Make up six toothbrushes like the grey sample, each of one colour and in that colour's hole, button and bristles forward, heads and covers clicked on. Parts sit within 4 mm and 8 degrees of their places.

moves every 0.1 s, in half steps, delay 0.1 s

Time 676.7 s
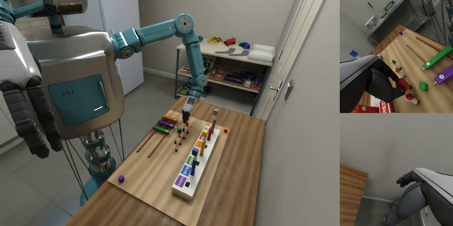C538 R453546302500600500557500418096t515488623i521606624m504606625e382543326 L531655439499600500546500589003t515467624i516441625m506456563e518546481

L512502506
hold
hold
hold
hold
L500502500500498500500t507464481i507534481m500499499
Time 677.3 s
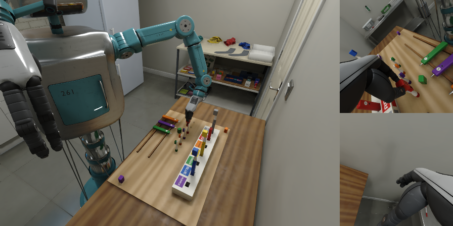C538 R453546302500600500557500418096t515488623i521606624m504606625e382543326 L533655439499600500547500588003t515467624i516441625m506456563e519546480

L500502500499496498500
L499502498499494498500
L499502498497494500500
L500506500
L500510500500498500500
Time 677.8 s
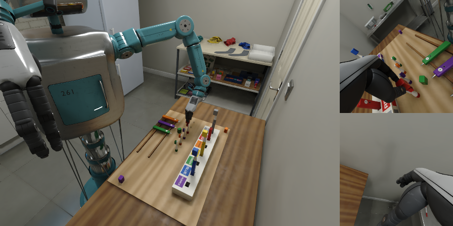C538 R453546302500600500557500418096t515488623i521606624m504606625e382543326 L532656439500600499544501590004t517466623i516441625m506455562e518547482

L500512500
L500512500
L500500500t503465482i508535480
hold
hold
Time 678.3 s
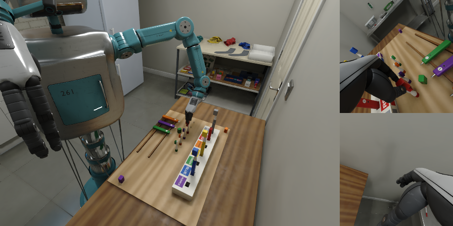C538 R453546302500600500557500418096t515488623i521606624m504606625e382543326 L532657439500600499543501590003t518466623i516441625m506455562e518548482

hold
hold
hold
hold
L501500502500502500500
L501500502500508500500
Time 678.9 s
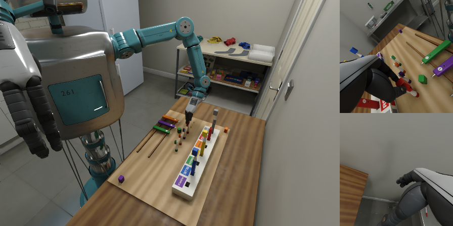C538 R453546302500600500557500418096t515488623i521606624m504606625e382543326 L532657439500600499543501590003t518466623i516441625m506455562e518548482

L500498500499514498500t502465483i508536480
L502498499499520498500
L503498500500520500500
L503498500498516501500
L500502500498510501500
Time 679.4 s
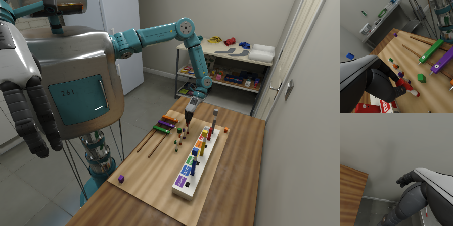C538 R453546302500600500557500418096t515488623i521606624m504606625e382543326 L533657439500600499555501584004t518466623i516441625m506455562e519549480

L500508500500504500500
L500510500
L500512500
L500508500t501465482
hold
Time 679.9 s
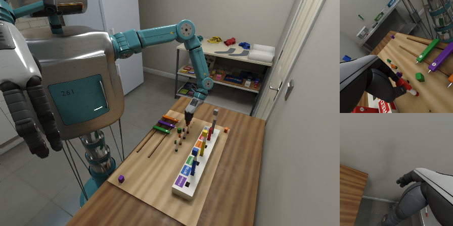C538 R453546302500600500557500418096t515488623i521606624m504606625e382543326 L533659439500600498558501581004t517466623i516441625m506455562e520551479

hold
hold
hold
L500516500
L500532500
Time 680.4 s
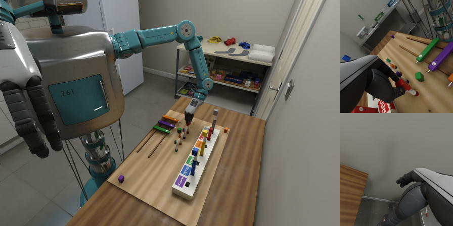C538 R453546302500600500557500418096t515488623i521606624m504606625e382542326 L533659439500600498558501581003t514466623i516440625m506455562e520552479

L501536502
L501530502
L501520502
hold
hold
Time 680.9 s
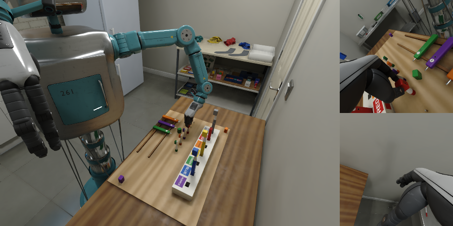C538 R452546302500600500557500418096t515488623i521606624m504606625e382543326 L533664439500600498558502581003t513466623i516440625m506455562e521557479

hold
L501498504
L501476502
L511446491
L519422482
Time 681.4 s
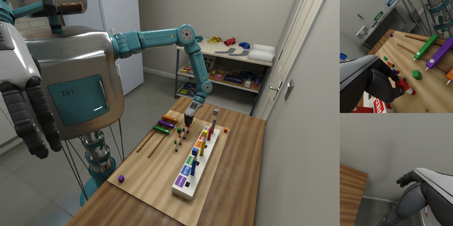C538 R453546302500600500557500418096t515488623i521606624m504606625e382543326 L533662439500600498558502581003t513466623i516440625m506455562e520555479

L532412469
L546414458500498500500
L560422450
L563428445t507466483i508536479
L565434443
